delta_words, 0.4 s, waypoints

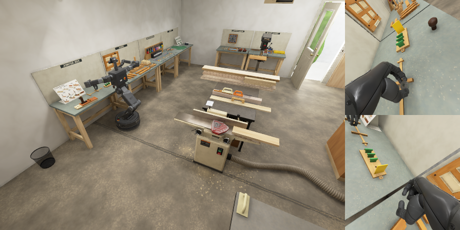R -1129 1224 3259, 0 100 -1, -100 0 -5, 6, tips 18 32 106, 18 62 108, 6 43 74, -10 40 66, -22 39 59. L -1467 1372 2702, -1 100 0, -14 0 -99, 19, tips 15 -29 124, 24 -61 125, 6 -64 125, -10 -43 56, -22 -42 51. Base. Camera 2289, -1 59 80, 100 1 0

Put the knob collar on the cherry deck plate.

R right 0 close 1t500499500i500500500m500500500r500500500l500500500 L right 20 up 14 near 150 cw 14 close 15t501486496i499507498m500507497r499500500l501501500 B500500500
